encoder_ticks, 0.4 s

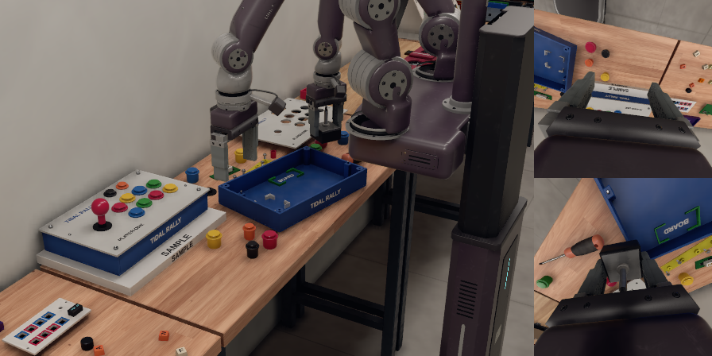R joints -15 26 27 122 -2 6 48, 328 -118 116, 0 -1 -100, 51 86 -1, 60. L joints 50 12 11 124 1 34 -50, 258 422 251, 0 -1 -100, 0 100 -1, 94. Torso joints 831. Base. Camera -485 1558 893, 46 -77 -44, -86 -51 -1
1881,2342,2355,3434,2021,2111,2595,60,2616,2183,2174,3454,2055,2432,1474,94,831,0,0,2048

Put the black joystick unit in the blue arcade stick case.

1672,2398,2315,3335,2047,2193,2709,50,2615,2184,2175,3453,2047,2429,1482,94,831,0,0,2048
